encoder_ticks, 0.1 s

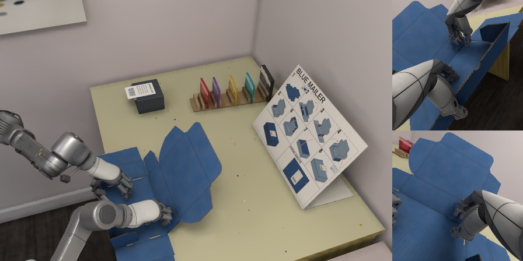R joints 21 23 -48 101 -7 -61 64, 627 -80 35, 21 18 -96, 98 1 22, 30, tips 15 27 134, 25 73 135, 6 74 136, -11 74 131. L joints 18 24 -51 115 8 -79 40, 514 64 22, -6 3 -100, -93 37 6, 79, tips 11 -3 134, 25 -99 135, 6 -99 135, -11 -100 132. Torso joints 797. Base. Camera 534 -736 1074, 23 67 -71, 95 -32 1
2283,2312,1508,3200,1972,1354,2781,30,15,27,134,25,73,135,6,74,136,-11,74,131,2258,2319,1471,3353,2143,1145,2505,79,11,-3,134,25,-99,135,6,-99,135,-11,-100,132,797,0,0,2048

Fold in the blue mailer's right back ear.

2291,2318,1510,3212,2006,1329,2770,30,14,27,134,25,73,135,6,73,136,-11,74,131,2263,2316,1472,3335,2167,1137,2502,82,11,-3,134,25,-99,135,7,-105,138,-11,-100,132,796,0,0,2048
